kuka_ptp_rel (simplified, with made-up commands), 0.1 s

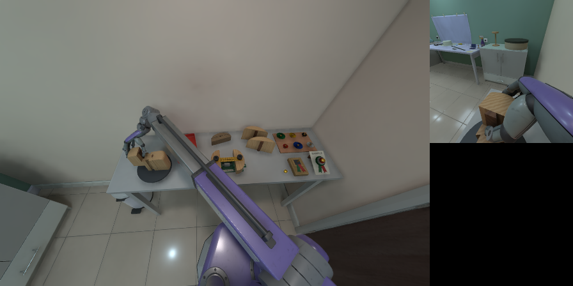R joints -60 90 305 50 -93 -41, 279 723 160, -55 -27 -79, -42 91 -1, 63, tips 17 8 123, 21 86 123, 4 86 123, -13 84 120, -28 80 107. Torso joints 616. Base. Camera 26 198 789, 58 20 -79, 33 -94 0

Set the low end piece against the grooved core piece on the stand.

GRIP(48.5)
